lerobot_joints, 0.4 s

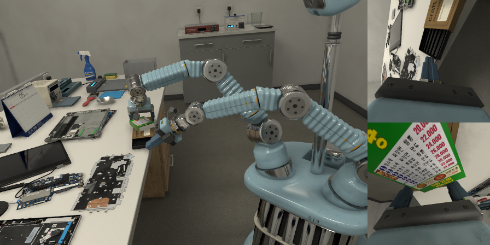R joints 23 17 -18 73 -42 79 96, 357 -667 740, -31 -41 -86, 80 -61 0, 85. L joints -65 63 -16 58 -3 21 113, 502 -431 742, 51 -66 -56, -55 25 -80, 0. Torso joints 250. Camera 1030 343 1231, -62 -67 -40, -71 70 -8
{"right_j1.pos": 23.1, "right_j2.pos": 17.1, "right_j3.pos": -17.6, "right_j4.pos": 73.3, "right_j5.pos": -42.5, "right_j6.pos": 78.6, "right_j7.pos": 95.8, "right_grip.pos": 90, "left_j1.pos": -65.0, "left_j2.pos": 62.7, "left_j3.pos": -15.6, "left_j4.pos": 58.4, "left_j5.pos": -2.9, "left_j6.pos": 20.6, "left_j7.pos": 112.9, "left_grip.pos": 0, "t1.pos": 249.8}

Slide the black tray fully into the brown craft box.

{"right_j1.pos": 23.1, "right_j2.pos": 17.1, "right_j3.pos": -17.6, "right_j4.pos": 73.2, "right_j5.pos": -42.4, "right_j6.pos": 78.6, "right_j7.pos": 95.8, "right_grip.pos": 87, "left_j1.pos": -68.4, "left_j2.pos": 67.5, "left_j3.pos": -17.6, "left_j4.pos": 50.7, "left_j5.pos": -2.3, "left_j6.pos": 24.6, "left_j7.pos": 116.4, "left_grip.pos": 0, "t1.pos": 249.9}
